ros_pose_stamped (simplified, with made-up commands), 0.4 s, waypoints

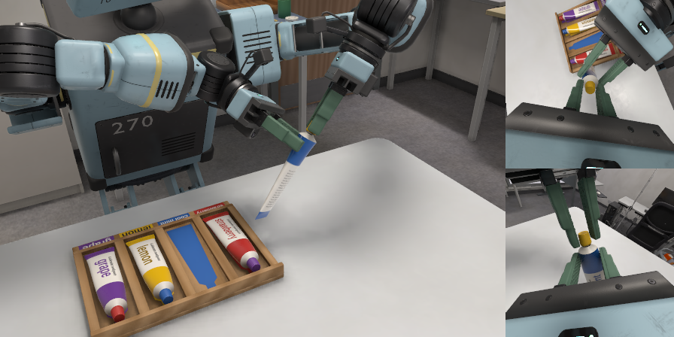R 514 149 180, 84 39 -38, 54 -69 48, 36. L 520 175 210, -1 -58 -81, -85 44 -30, 24. Base. Camera 1117 -204 553, -78 35 -51, 43 90 -5
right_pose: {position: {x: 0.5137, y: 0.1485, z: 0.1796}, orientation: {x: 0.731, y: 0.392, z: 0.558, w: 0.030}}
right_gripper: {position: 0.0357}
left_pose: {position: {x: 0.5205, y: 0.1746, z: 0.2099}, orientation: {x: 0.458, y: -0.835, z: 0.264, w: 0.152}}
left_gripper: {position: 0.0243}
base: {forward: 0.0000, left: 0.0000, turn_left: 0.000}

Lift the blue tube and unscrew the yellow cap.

right_pose: {position: {x: 0.5135, y: 0.1486, z: 0.1805}, orientation: {x: 0.733, y: 0.391, z: 0.555, w: 0.031}}
right_gripper: {position: 0.0300}
left_pose: {position: {x: 0.5202, y: 0.1741, z: 0.2099}, orientation: {x: 0.701, y: -0.645, z: 0.200, w: 0.228}}
left_gripper: {position: 0.0103}
base: {forward: 0.0001, left: 0.0001, turn_left: 0.000}
